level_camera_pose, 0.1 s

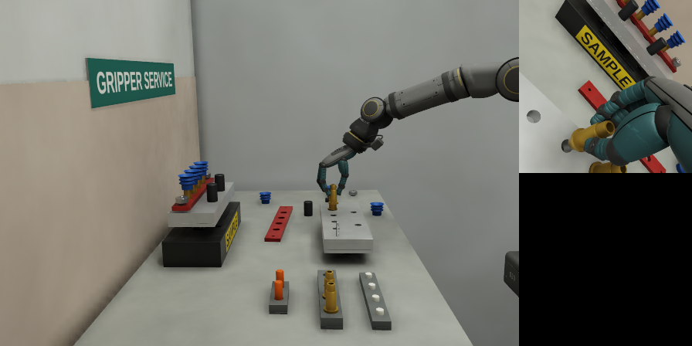R 173 290 1199, 0 100 0, -100 0 9, 11, tips 13 27 104, 21 51 105, 5 50 106. Base. Camera 413, -1 20 98, 100 3 0
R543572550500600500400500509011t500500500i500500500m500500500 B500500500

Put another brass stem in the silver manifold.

R543573550499600500400500509000t500510497i499496499m500495498
